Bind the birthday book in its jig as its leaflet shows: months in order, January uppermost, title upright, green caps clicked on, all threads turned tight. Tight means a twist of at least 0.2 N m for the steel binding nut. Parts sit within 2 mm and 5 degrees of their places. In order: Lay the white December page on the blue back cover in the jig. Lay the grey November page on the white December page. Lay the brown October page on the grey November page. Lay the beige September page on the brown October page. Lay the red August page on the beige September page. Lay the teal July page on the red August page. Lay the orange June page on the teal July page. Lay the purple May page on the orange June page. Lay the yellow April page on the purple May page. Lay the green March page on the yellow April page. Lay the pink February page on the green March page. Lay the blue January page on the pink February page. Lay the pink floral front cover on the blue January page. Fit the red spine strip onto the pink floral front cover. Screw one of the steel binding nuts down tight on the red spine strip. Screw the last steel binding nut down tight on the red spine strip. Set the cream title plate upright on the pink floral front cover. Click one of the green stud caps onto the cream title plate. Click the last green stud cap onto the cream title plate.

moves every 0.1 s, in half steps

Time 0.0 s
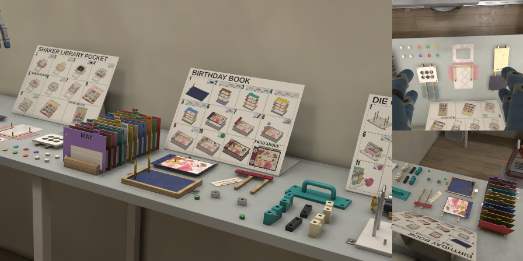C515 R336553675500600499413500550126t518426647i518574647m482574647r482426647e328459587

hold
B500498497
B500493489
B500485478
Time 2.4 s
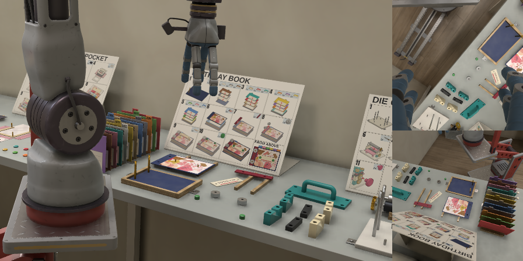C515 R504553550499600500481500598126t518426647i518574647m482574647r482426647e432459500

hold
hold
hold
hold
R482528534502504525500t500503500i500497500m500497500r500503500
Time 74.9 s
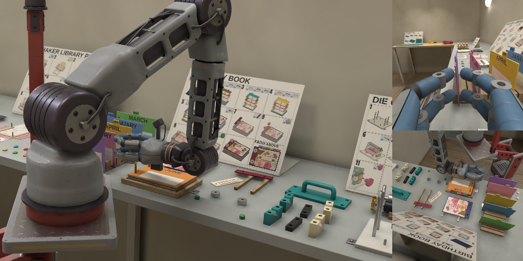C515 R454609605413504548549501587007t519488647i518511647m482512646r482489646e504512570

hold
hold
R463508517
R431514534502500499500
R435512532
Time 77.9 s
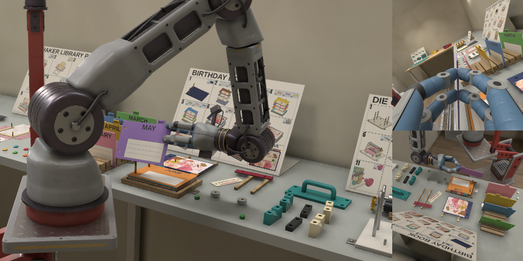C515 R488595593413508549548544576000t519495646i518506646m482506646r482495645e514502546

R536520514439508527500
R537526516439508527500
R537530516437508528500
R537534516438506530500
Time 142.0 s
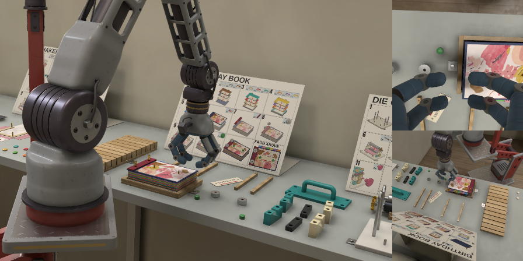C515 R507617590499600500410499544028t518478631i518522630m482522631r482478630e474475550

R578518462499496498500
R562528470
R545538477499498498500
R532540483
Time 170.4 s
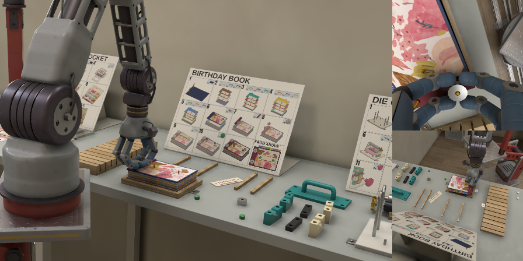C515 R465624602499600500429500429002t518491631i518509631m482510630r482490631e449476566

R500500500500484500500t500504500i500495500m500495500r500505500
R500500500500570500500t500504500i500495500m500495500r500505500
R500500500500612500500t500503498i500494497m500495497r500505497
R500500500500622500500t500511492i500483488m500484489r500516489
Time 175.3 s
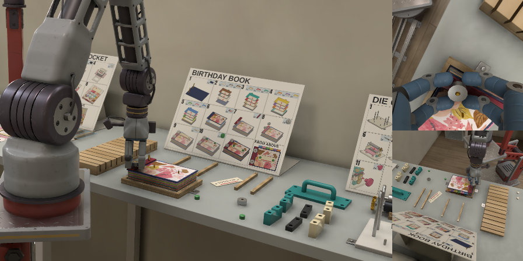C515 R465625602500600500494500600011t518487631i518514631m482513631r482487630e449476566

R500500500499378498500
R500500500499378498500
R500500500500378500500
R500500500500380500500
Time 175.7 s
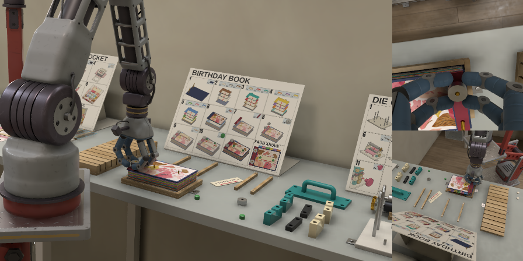C515 R465625602500600500419500558011t518487631i518514631m482513631r482487630e449476566

R500500500500380500500
R500500500499386498500
R500500500499428498500
R500500500500472500500
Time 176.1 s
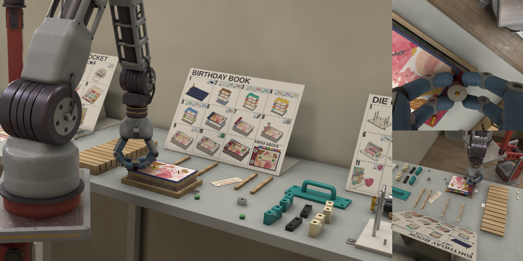C515 R464624602500600500401500486011t518487631i518514631m482513631r482487630e448476566

hold
hold
R500500500500452500500t500503500i500498500m500498500r500501500
R500500500500404500500t500506500i500495500m500495500r500505500
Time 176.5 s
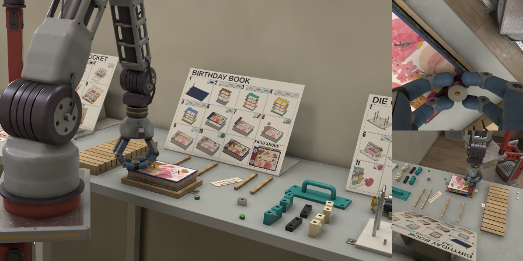C515 R465625602500600500407500463009t518488631i518513631m482513631r482487630e449476566

R500500500500386500500m500495500
R500500500500404500500t500505500i500495500m500495500r500505500
R500500500500484500500t500504500i500495500m500495500r500505500
R500500500500570500500t500499500i500499500m500499500r500501500
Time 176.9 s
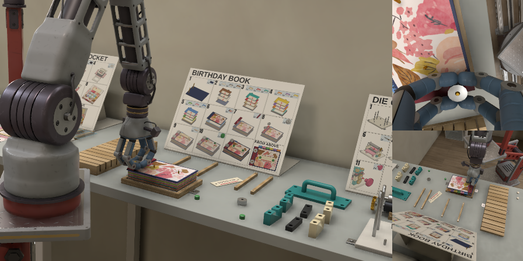C515 R465625602500600500432499427000t518494631i518508631m482508631r482492631e449476566

R500500500500612500500t500506495i500489493m500489493r500510494
R500500500500622500500t500513490i500480485m500480485r500519486
R500500500500622500500t500519485i500473477m500473477r500526478
R500500500500622500500i500475479
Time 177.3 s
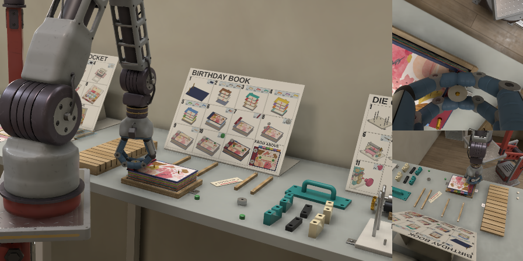C515 R465625602500600500400500503000t518495629i518505629m482505629r482495629e449476567

R500500500500622500500
R500498500500624500500m500474479
R500498500501624502500
R500500500501622502500
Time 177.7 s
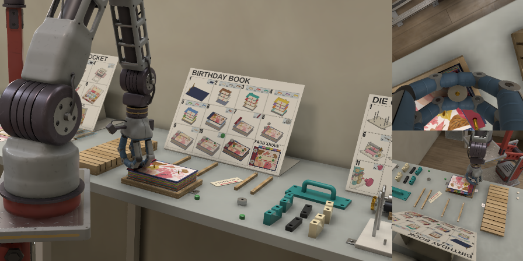C515 R465625602500600500449500586000t518496629i518505629m482505629r482495629e449476567

R500500500500622500500
R500498500500622500500
R500498500500622500500
R500500500501622502500r500525479
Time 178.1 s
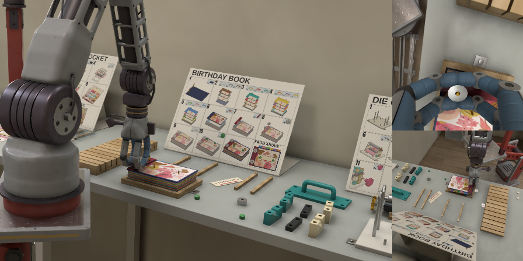C515 R465625602500600500535500594000t518496629i518505629m482505629r482495629e448476567

R500500500501622502500
R500500500500622500500
R500500500500622500500
R500500500500622500500t500517486i500475478m500474478r500526478
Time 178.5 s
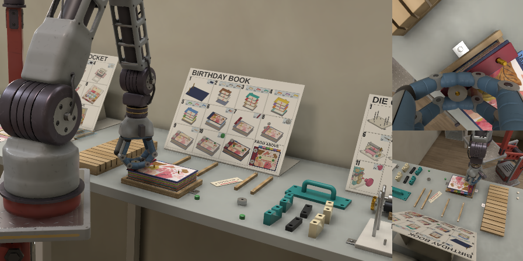C515 R465625602500600500595500531000t518496629i518504630m482505630r482496630e449476567

R500500500501624502500
R500500500501624502500i500474478
R500500500500622500500m500473477
R500500500500622500500
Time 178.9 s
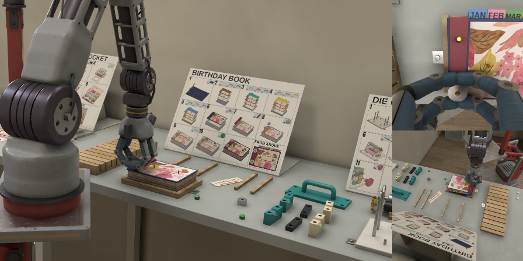C515 R465625602500600500584500445000t518496629i518505630m482505630r482496630e449476566

R500500500500622500500t500518486
R500500500500622500500
R500502500500622500500
R500502500501614502500t500516488i500476481m500475480r500524481
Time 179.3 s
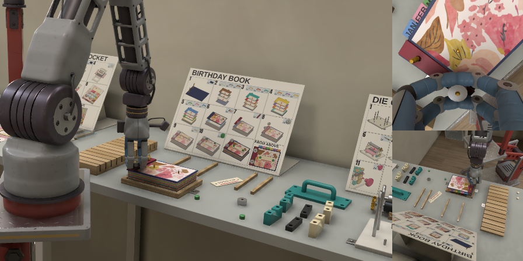C515 R465625602500600500510500401000t519496630i518504630m482505631r482496630e449476567

R500500500500574500500t500518485i500473476m500473476r500526476
R500500500500528500500t500511492i500483488m500483488r500516488
Rt500510494i500485490m500484490r500515490
Rt500510493m500484489
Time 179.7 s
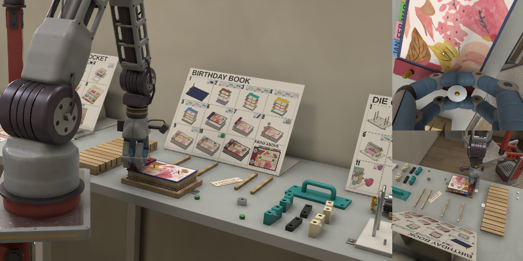C515 R465625602500600500488500401000t519496631i518504631m482505631r482496631e449476567

Rt500511492i500483488m500483488r500516488
R500500500500492500500t500505495i500491492m500490492r500509492
R500500500500478500500t500491499i500506498m500506498r500493498
R500498500500444500500t500483500i500517500m500517500r500483500
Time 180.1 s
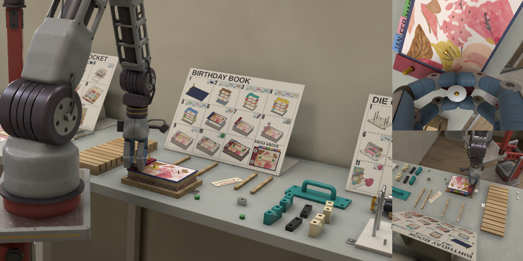C515 R465625602500600500500500400000t519491630i518507629m482507629r482493629e449476566

R500496500500408500500t500483501i500518501m500518501r500482501
R500494500499390498500t500488501r500485501
R500494500499388498500m500506500r500493501
R500494500500388500500r500498500
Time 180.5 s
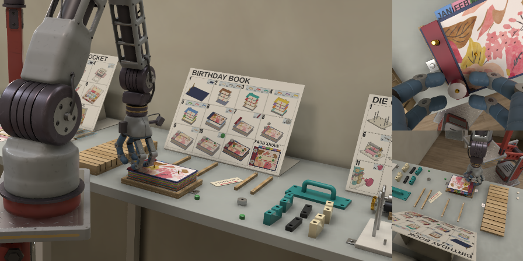C515 R465624602500600500564500423031t519477631i518523631m482523631r482477630e448476566

R500496500500386500500
R500498500500386500500
R500500500500388500500t500501500
R500500500500388500500
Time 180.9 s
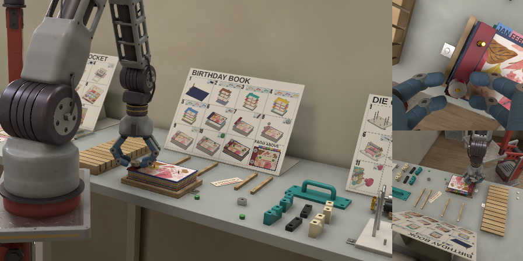C515 R465623602500600500600500505032t519476631i518524631m482523630r482476630e448476565

R500500500500386500500
R500500500500386500500
R500500500500388500500
R500500500499388498500
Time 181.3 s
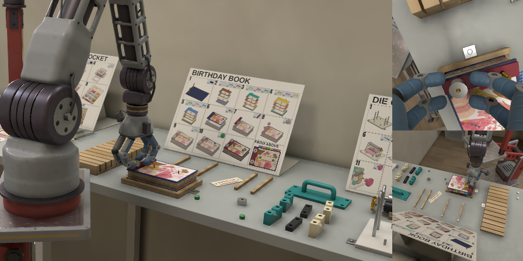C515 R465623602500600500564500577031t519477631i518524631m482523630r482476630e448476565

R500500500499386498500
R500500500500386500500
R503500501500386500500
R508500504500388500500
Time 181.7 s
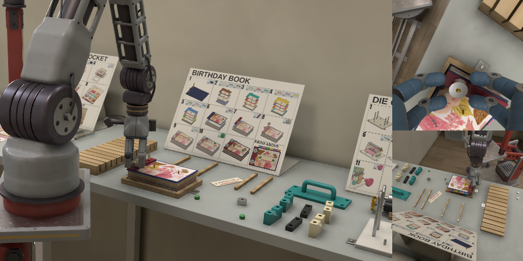C515 R465623602500600500485500599031t519477631i518524631m482523630r482476630e448476565

R514502510500388500500
R513506515500386500500
R509506520499394498500
R503504515499432498500
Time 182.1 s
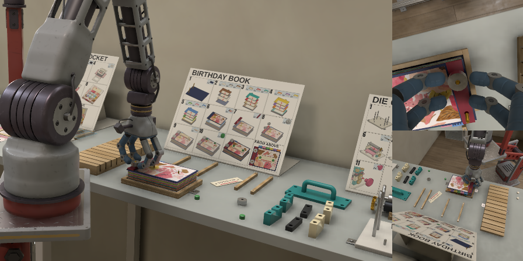C515 R467624605500600500425500566031t519477631i518524631m482523630r482476630e450477567

hold
hold
hold
R501500502t500503500i500496500m500497500r500503500
Rt500505500i500495500m500495500r500505500
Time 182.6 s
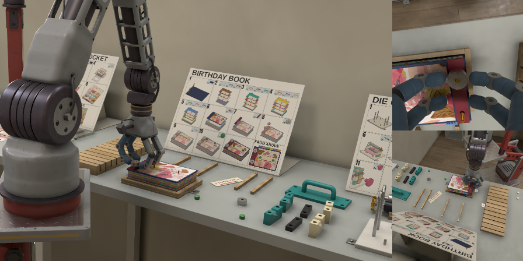C515 R467624606500600500418500557028t519478631i518522631m482522630r482478630e450477568

R501500502i500495500
Rt500503500i500495500m500495500r500505500
Rt500498499i500500499m500495500r500505500
R500500500500502500500m500495500r500505500
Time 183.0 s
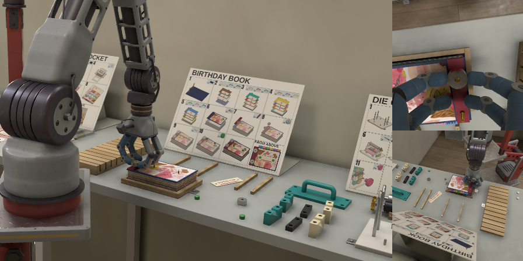C515 R467624606500600500418500557023t519481631i518519631m482517630r482483630e450477568

Ri500500499m500495500r500505500
Rt500499500m500495500r500505500
R500500500500502500500m500495500r500505500
Rm500495500r500505500
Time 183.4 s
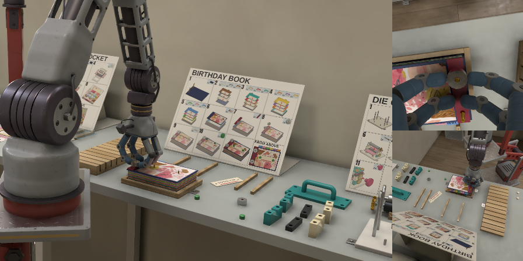C515 R467624606500600500419500559026t519479630i518520630m482510631r482489631e450477568

Rm500495500r500505500
Rm500495500r500505500
R500500500500502500500t500503500m500498500r500502500
R502500499500508500500t500511496i500488494m500490493r500510493
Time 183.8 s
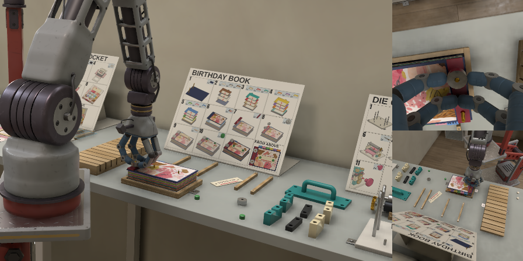C515 R467624606500600500420500560024t519480630i518520630m482507631r482493631e450477568

R505500497501534502500t500518491i500477487m500480484r500520484
R507500493501562502500t500521487i500471480m500474477r500526477
R508500490500576500500t500519488i500473482m500475479r500525479
R505498489500578500500t499519488i500472482m500475480r500525480
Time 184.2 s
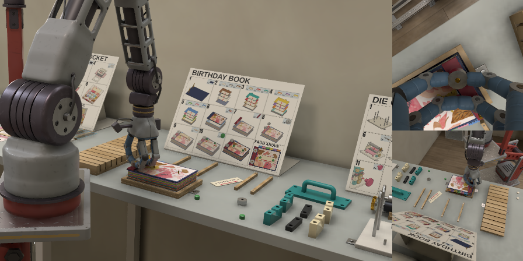C515 R469624604500600500453500588017t519484629i518517629m482505629r482495629e451477567

R505498489500580500500t499519489
R502498489500574500500
R502500492500548500500
R501500497
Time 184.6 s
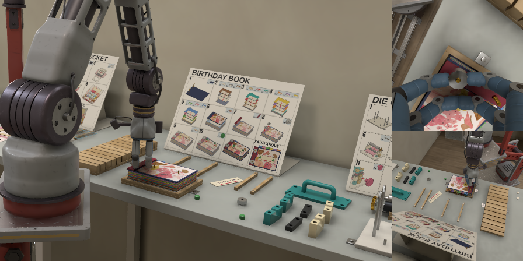C515 R469624603500600500494500600017t518485630i518518630m482505629r482495629e451477566

hold
hold
R499500496500532500500
R499500491500562500500
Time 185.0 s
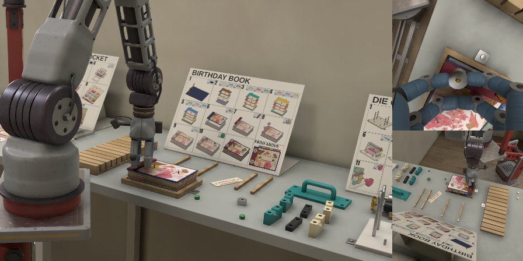C515 R469624602500600500509500600017t518485630i518518630m482505629r482495629e451477566

R498500489501576502500
R498500489501572502500
R498500494500546500500
hold
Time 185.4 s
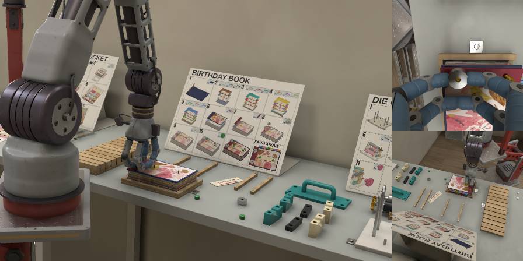C515 R469624600500600500547500588017t518484630i518517630m482505629r482495629e451476565

hold
hold
R498500497500532500500
R494500492500564500500
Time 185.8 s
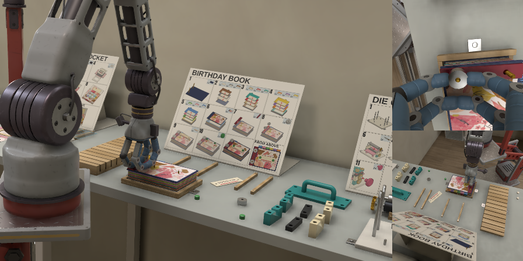C515 R468624600500600500560500580017t518484630i518517630m482505629r482495629e451476565

R493500493500576500500
R491500494500572500500
R495500496500546500500
R499500498500518500500
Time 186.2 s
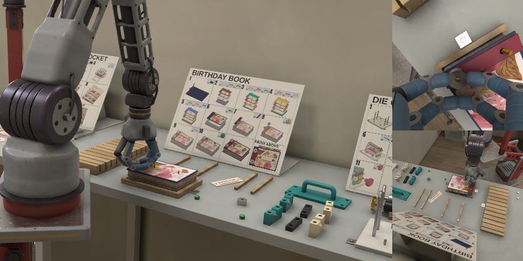C515 R467624598500600499587500550017t518484631i518517630m482505629r482495629e450476565

hold
hold
R497500499502534499500
R493500497502560499500
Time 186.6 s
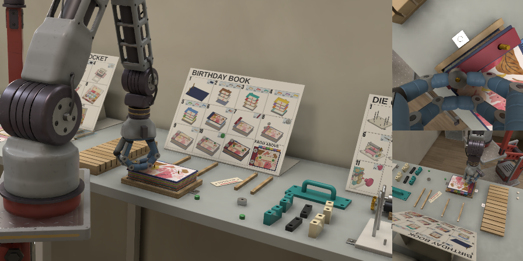C515 R466624598500600500593500536017t518484631i518517630m482505629r482495629e450476564

R494500499500546500500t501519486i499472481
hold
R501500502500506500500
Ri499472482
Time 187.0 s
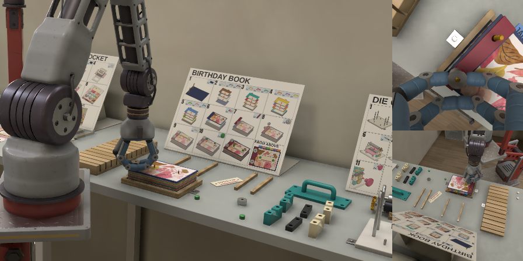C515 R466624598500600500597500524018t520484630i518517629m482505629r482495629e449475565

hold
R500498500501504502500
R498498501501518502500
R496498501500530500500
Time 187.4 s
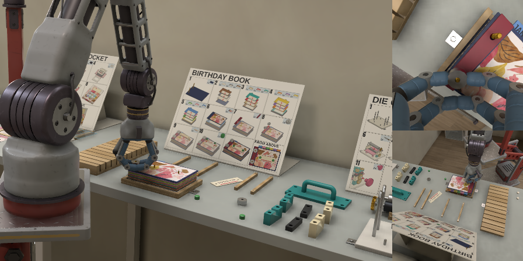C515 R465624598500600500599500517018t520484630i518517629m482505629r482495629e449475564

R497498502500524500500
hold
hold
R501498502500498500500t499515491i499478487m500480485r500520485
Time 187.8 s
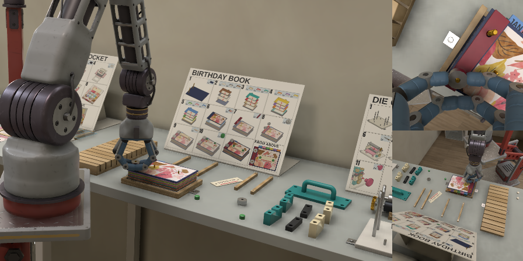C515 R465624598500600500599500510018t520484630i518517629m482505629r482495629e449475565

R503498501500494500500t499505498i500491497m500492496r500508496
R503500501500492500500t500499500i500499500m500499500r500501500
R503500501500492500500i500501500m500501500r500499500
R500500500500494500500t500500499
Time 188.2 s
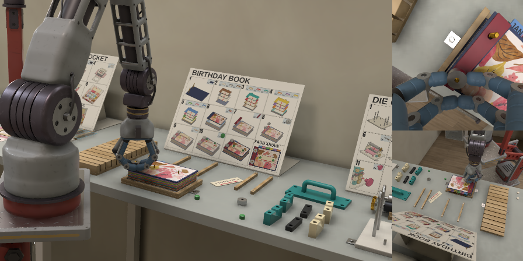C515 R465624598500600500599500517022t520481631i518519630m482507630r482493630e449475564

R500498500500496500500t500500499m500500499r500500499
R500496500500496500500t500498500i500502499m500502499r500498499
R500492500500496500500t500493501i500506500m500508500r500492500
R500486500t500490502i500508500m500512501r500488501
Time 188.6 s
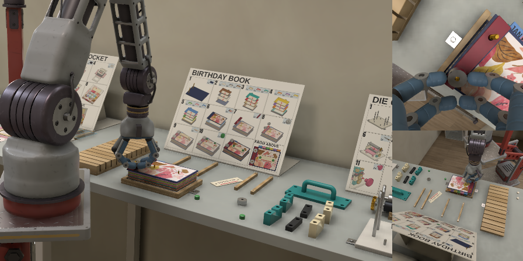C515 R465623598500600500598500519029t519477631i518522630m482511630r482489629e449475564

R500480500t499494501i500505501m500514501r500486501
R500474500t499499500i500501501
R508470497500494500500t499502499i500498500
R549476484500470500500t500503499i500497500
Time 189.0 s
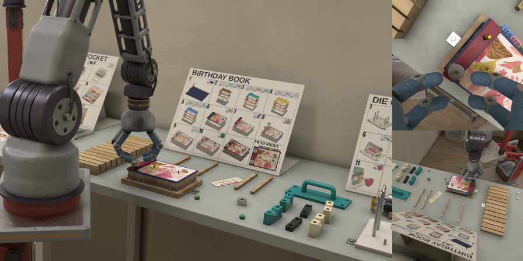C515 R467617598500600500597500524035t518474631i518525631m482522630r482477630e447472559

R594486468500442500500t500503499
R617496459500422500500t500503500
R622498459499412498500
R622500459499410498500
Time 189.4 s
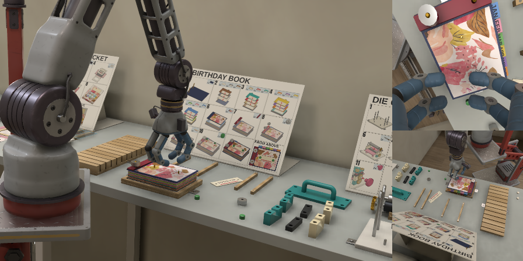C515 R491616589500600500569500573030t518477631i518523631m482523631r482477630e458473553

R622500459499410498500
R622502459499410498500
R619502458499410498500
R614504462499414498500
